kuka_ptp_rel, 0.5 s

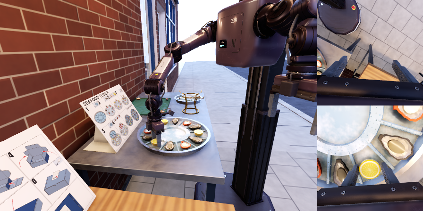R joints 71 -6 -115 44 -61 2 135, 517 15 39, 0 -1 -100, -17 99 -1, 54. L joints 26 134 -55 144 -47 9 117, 213 413 277, 0 0 -100, 0 100 0, 110. Torso joints 846. Base. Camera 663 727 482, -22 -92 -33, -97 25 -5

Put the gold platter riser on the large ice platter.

R: PTP_REL {A1 0.08, A2 0.61, A3 0.14, A4 0.85, A5 0.03, A6 -0.33, A7 0.13}
L: PTP_REL {A1 0.01, A2 0.02, A3 -0.05, A4 -0.02, A5 0.03, A6 0.01, A7 -0.05}
